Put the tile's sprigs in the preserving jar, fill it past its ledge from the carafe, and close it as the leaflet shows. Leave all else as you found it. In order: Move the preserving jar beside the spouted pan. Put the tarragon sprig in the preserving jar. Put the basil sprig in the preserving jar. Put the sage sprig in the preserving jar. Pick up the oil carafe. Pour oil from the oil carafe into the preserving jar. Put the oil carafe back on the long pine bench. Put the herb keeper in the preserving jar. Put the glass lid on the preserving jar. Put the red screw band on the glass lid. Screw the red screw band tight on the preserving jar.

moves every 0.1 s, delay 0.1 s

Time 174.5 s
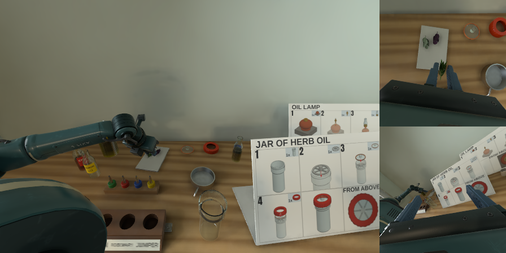C530 R627547239462507592586539533110e600597166 L463599365514586549595502469021e391554300 E530530

L508488490498519500500
L512488487498519500500
L516488484498519501500
L524487478498519502500
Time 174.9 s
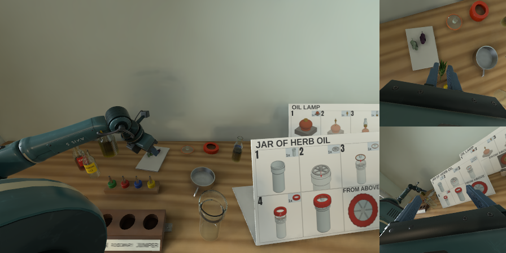C530 R627547239462507592586539533110e600597166 L467594361527588540583500444021e390558298 E530530

L531487472498520502497
L534487469498520502500e509432513
L534487468498519502500e516434512
L536488467498520502500e522443513
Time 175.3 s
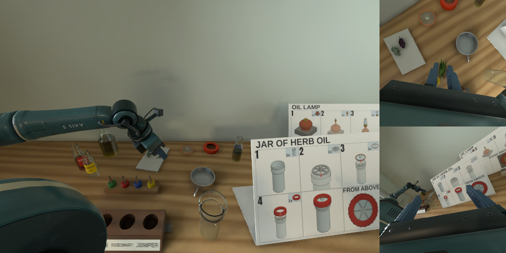C530 R627547239462507592586539533110e600597166 L481588348534590528561502421021e392538303 E530530

L537487467499520501497
L536487467498520501500
L535487467498519501500
L535488467498519502500
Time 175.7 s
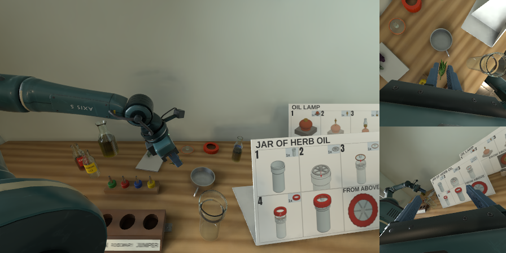C530 R627547239462507592586539533110e600597166 L495583334537592515536501407021e402517308 E530530

L533489467499520502500
L527491469499520502500
L520493470499520502500
L513496472499520502500
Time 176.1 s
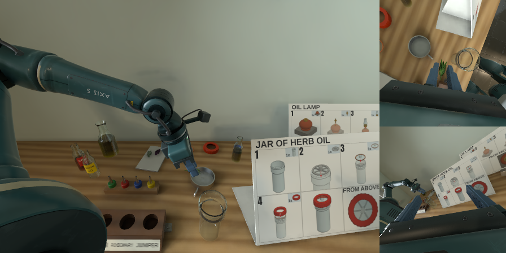C530 R627548239462507592586539533110e600597166 L507579322536593505511501401021e415505312 E530530

L509498473500520502500
L506499474500519502500
L505499475500518503500
L504499481500513502500
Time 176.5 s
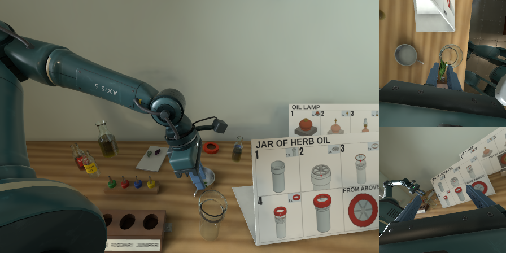C530 R627547239462507592586539533110e600597166 L511578310533594495483501401021e421503314 E530530

L502499487500509501500
L501500494
hold
L500500500499500500497
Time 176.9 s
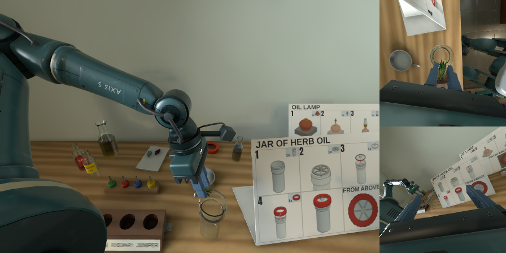C530 R627547239462507592586539533110e600597166 L512578304530595491469500405021e425501315 E530530

L500500500500500500497
L500500500500500500497
hold
L500500501500500500497
L500500501500500500497
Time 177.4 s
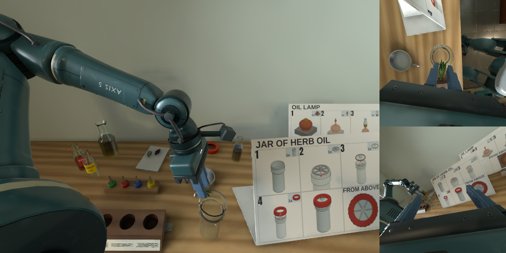C530 R627547239462507592586539533110e600597166 L512578304530595490469500405021e425502315 E530530

L500500500500500500497
L500500500500500500497
L503501499500500500497
L507503499
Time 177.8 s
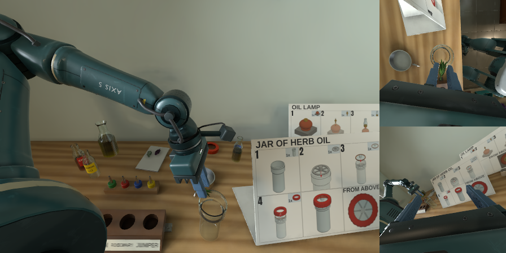C530 R627547239462507592586539533110e600597166 L512578304530595490469500405021e425502315 E530530

L513508498500500500497e518498507
L518514497500500500497e525500511
L517519497e525505513
L511521498e519509512
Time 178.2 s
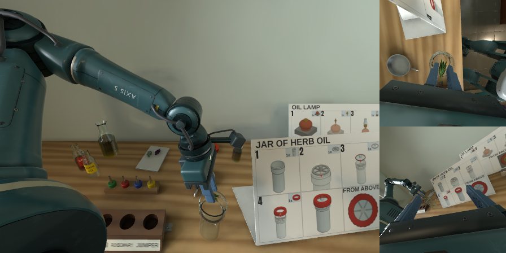C530 R627547239462507592586539533110e600597166 L518582303529595490469500405021e432501318 E530530

L505520499e512508509
L501515499e508505505
L500509500500500500514e504502503
Le502501501
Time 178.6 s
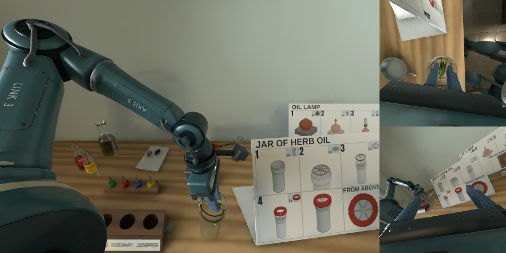C530 R627547239462507592586539533110e600597165 L520589303530595490469500405021e438503322 E530530

hold
hold
hold
hold
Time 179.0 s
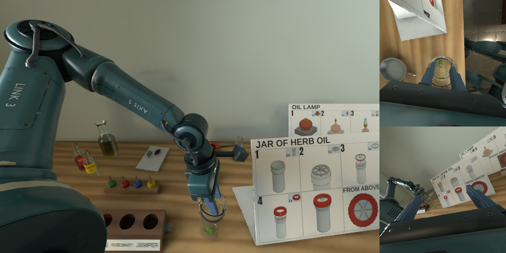C530 R627547239462507592586539533110e600597166 L520590303530595490469500405035e438504322 E530530

hold
L496493501
L491485503
L484476507500499499500
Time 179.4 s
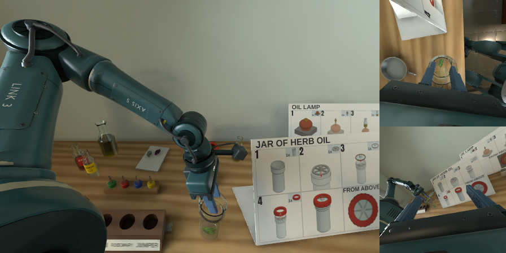C530 R627547239462507592586539533110e600597165 L519588303530595490469500405035e437504322 E530530

L479472511500497499510
L475481519500492497500
L474494527499488495500e453527488
L472504533499485493500e452539488
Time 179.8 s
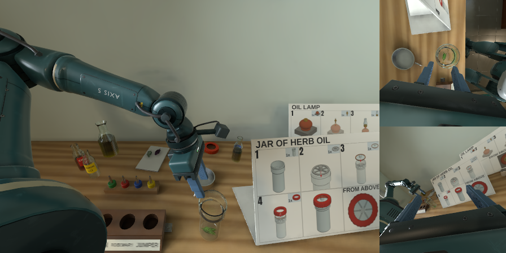C530 R627547239462507592586539533110e600597166 L511579308533594492474501403045e421506317 E530530

L472509536499484492500
L472512536500483492500
L473512537500482492500
L474514538502482493500
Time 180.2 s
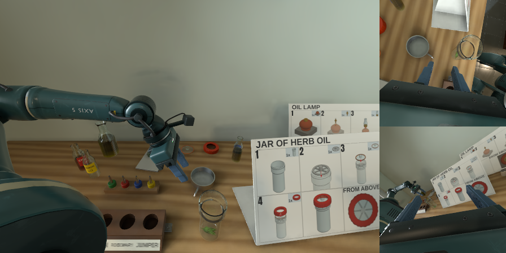C530 R627547239462507592586539533110e600597166 L498583324546589501500501400045e402524311 E530530

L475515539503482493500
L475516539504482493500
L475516539505482493500
L475515539506482493500
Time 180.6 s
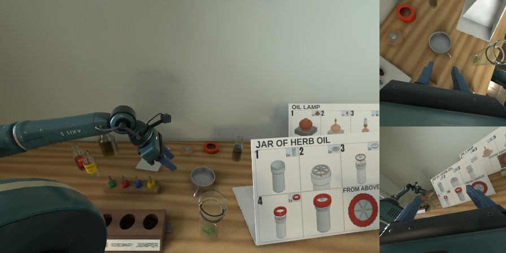C530 R627547239462507592586539533110e600597166 L488589341554583517526503403045e391545301 E530530

L475515539505482493500e492531479
L475515539505482493500
L475515539505483493500
L475515538505483492500
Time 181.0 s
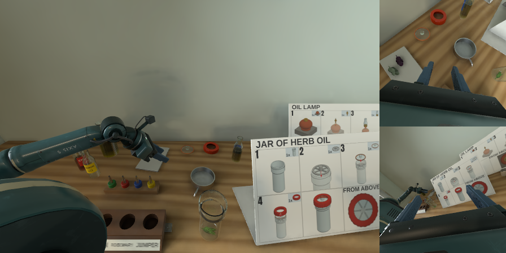C530 R627547239462507592586539533110e600597166 L478595357555575537550505414045e387559293 E530530

L473515539505482492500
L473514539505482493500
L474514538505482493500
L475514536505483493500e503511498
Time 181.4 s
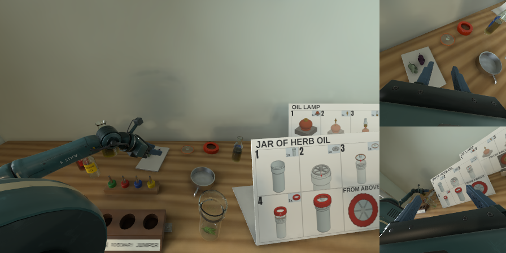C530 R627547239462507592586539533110e600597166 L467601374552566555571504429045e387566288 E530530

L476513533505484493500e503510499
L481509524503488495500
L487505514502493497500
L494502506
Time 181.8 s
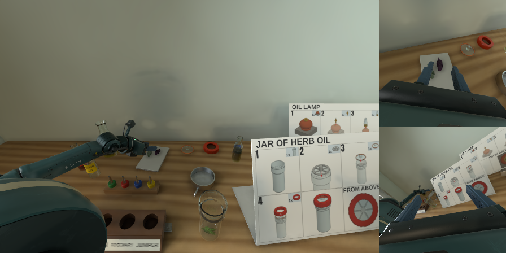C530 R627547239462507592586539533110e600596165 L458606386545558568583500445045e388570288 E530530

L498501502
hold
hold
L502503503500499500500
L505507508
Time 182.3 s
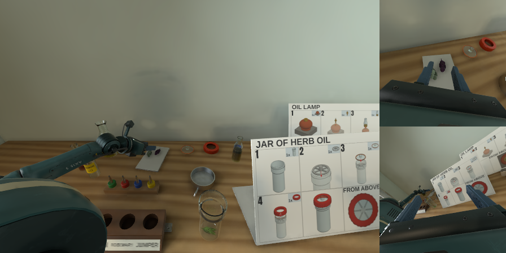C530 R627547239462507592586539533110e600596166 L457606387544557569584500446045e389571288 E530530

L509513514500500500500
L512517517
L512519516
L510517513
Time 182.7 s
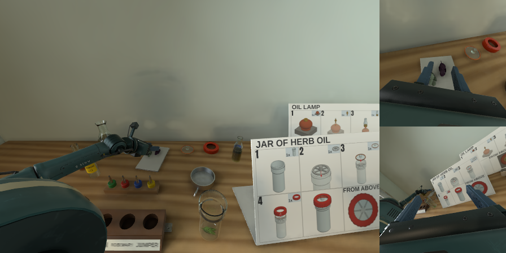C530 R627547239462507592586539533110e600596166 L460611392544557569584500446045e392573293 E530530

L507515508
L504512505
L502509503
L501505502
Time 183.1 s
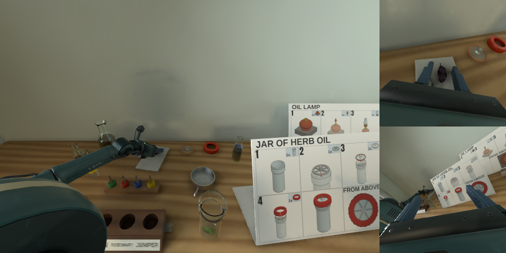C530 R627547239462507592586539533110e600596165 L463617396544557569584500446045e397579296 E530530

hold
L500501500
L500501499500500500497
hold
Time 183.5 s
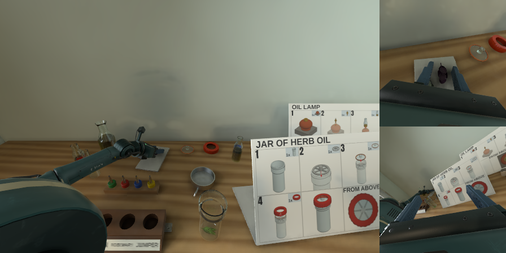C530 R627547239462507592586539533110e600596166 L463619397544557569584500447045e398580297 E530530

L500500500500500500497
hold
L500500500500500500497
hold
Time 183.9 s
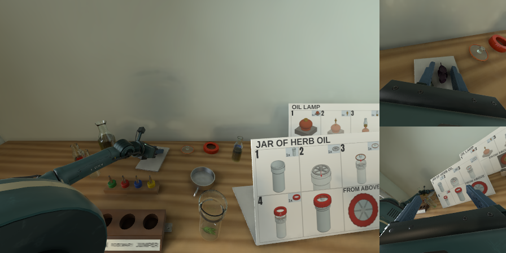C530 R627547239462507592586539533110e600596166 L463619397544557569584500447039e398580296 E530530

L500500500500500500497
hold
L500500500500500500497
hold
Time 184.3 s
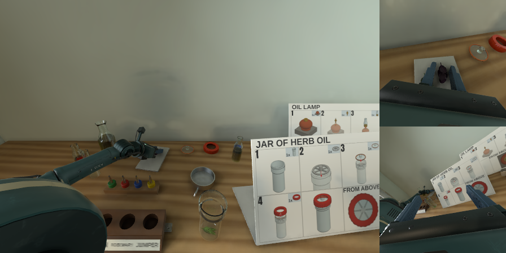C530 R627547239462507592586539533110e600597166 L463619397544557569584500447033e398580296 E530530

L500500500500500500497
hold
L500500500500500500497
hold
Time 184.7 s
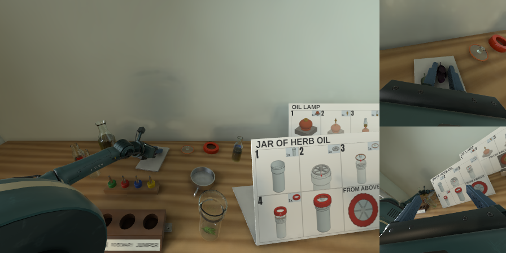C530 R627547239462507592586539533110e600597166 L463619397544557569584500446027e398580296 E530530

L500500500500500500497
hold
L500500500500500500497
L500500500500500500497
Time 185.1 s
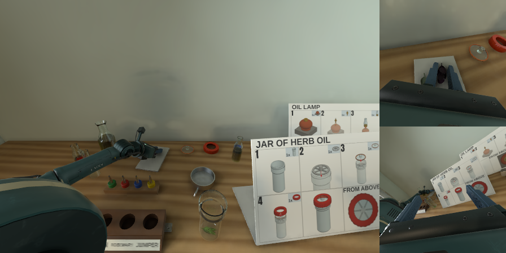C530 R627547239462507592586539533110e600597166 L463619397544557569584500447023e398580296 E530530

L500500500500500500497
L500500500500500500497
L500500500500500500497
L500499500500500500497
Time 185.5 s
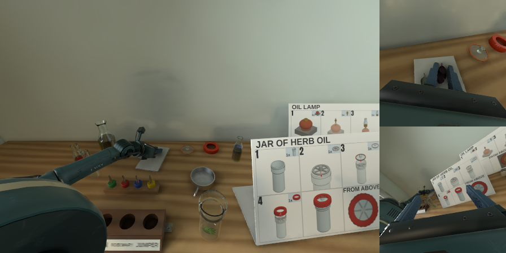C530 R627547239462507592586539533110e600596166 L463619397544557569584500447022e398580296 E530530

L500495499500500500497
L499489498500500500497
L500481496500501500497
L503475494500503500497
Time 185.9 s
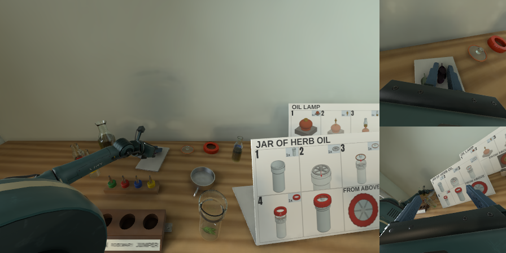C530 R627547239462507592586539533110e600596165 L463618396544557569584500446022e397579296 E530530

L512474490499507501497
L522474486498511501497
L532475481498515502497
L537476478498518502497
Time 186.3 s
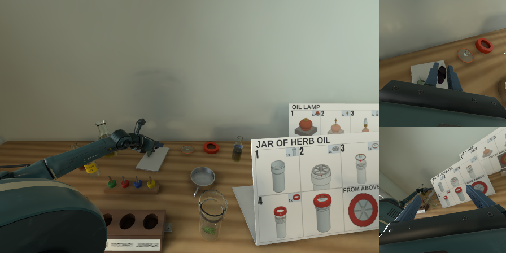C530 R627547239462507592586539533110e600596166 L468606392549559564579500439022e394570298 E530530

L536477475498518502497
L534476471497519503497
L530476466497519504497
L527475462497519504497
